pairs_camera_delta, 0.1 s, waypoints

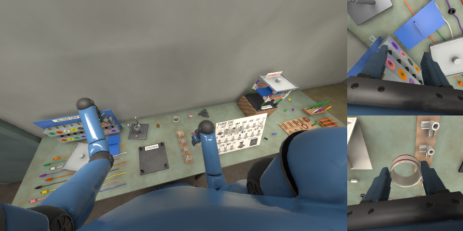R 161 175 771, -1 52 86, -92 33 -21, 57. L -465 75 790, 0 59 81, -60 65 -48, 63. Base. Camera 902, 1 -59 -81

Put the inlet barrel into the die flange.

R: position x=+5 y=+1 z=-2 rotation rx=+0.3 ry=-0.1 rz=+0.3 grip=-12 | L: position x=+5 y=+0 z=-5 rotation rx=+0.2 ry=-0.5 rz=+0.4 | base forward=+6 left=+15 turn_left=+2.9
